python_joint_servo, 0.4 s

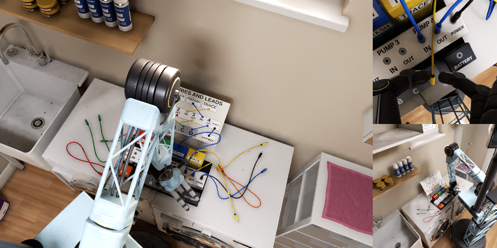R joints -21 53 -2 138 31 -23 94, 483 78 95, 23 -16 -96, -26 -96 10, 16, tips 0 -23 157, 30 124 157, 0 16 159, -30 124 157. Torso joints 764. Base. Camera 169 -161 1401, 39 27 -88, 64 -76 5
arm.servo_j([-0.369, 0.920, -0.038, 2.408, 0.542, -0.403, 1.643])
arm.gripper.move(0.016)
arm.move_thumb(0.000, -0.023, 0.157)
arm.move_index(0.030, 0.124, 0.157)
arm.move_middle(0.000, 0.016, 0.159)
arm.move_ring(-0.030, 0.124, 0.157)
torso.move(0.764)
base.move(0.000, 0.000, 0.000)

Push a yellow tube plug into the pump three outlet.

arm.servo_j([-0.358, 0.917, -0.048, 2.381, 0.545, -0.319, 1.615])
arm.move_thumb(0.000, -0.021, 0.158)
arm.move_middle(0.000, 0.018, 0.160)
arm.move_ring(-0.030, 0.125, 0.157)
